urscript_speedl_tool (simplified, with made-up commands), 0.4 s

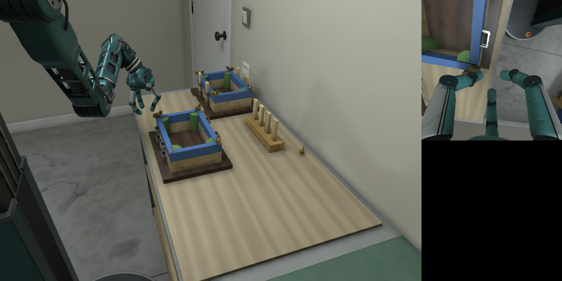R -257 552 1034, 0 100 0, -100 0 1, 38, tips 0 -27 152, 23 13 152, -23 14 152. Base. Camera 709, -1 56 83, 100 2 0

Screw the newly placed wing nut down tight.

speedl(in_tool([-0.011, -0.026, -0.016, 0.00, 0.00, -0.69]), a=5)
rq_move(203)
set_thumb([0.000, 0.007, 0.002])
set_index([-0.001, 0.002, 0.004])
set_middle([-0.001, 0.000, 0.007])
set_base([0.000, 0.000, 0.000])
